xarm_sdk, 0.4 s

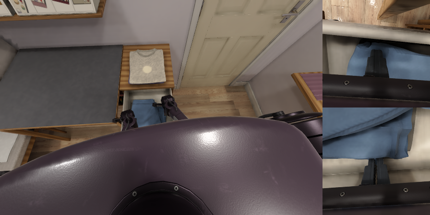R 410 -119 35, 0 -2 -100, 99 -13 0, 3. L 363 168 40, 2 14 -99, 99 -13 0, 0. Base. Camera 110 -12 881, 38 -8 -92, -20 -98 0
right.set_servo_cartesian([409.6, -118.8, 35.2, 179.9, 1.4, 82.3])
right.set_gripper_position(25)
left.set_servo_cartesian([363.4, 167.8, 40.3, 179.9, -8.0, 82.5])
left.set_gripper_position(0)
base.move(0.0, 0.0, 0.0)

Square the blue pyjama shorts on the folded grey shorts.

right.set_servo_cartesian([427.1, -120.1, 35.9, 179.8, 1.4, 82.2])
right.set_gripper_position(44)
left.set_servo_cartesian([363.5, 167.7, 39.4, 179.9, -8.0, 82.5])
left.set_gripper_position(1)
base.move(0.0, -0.1, 0.0)
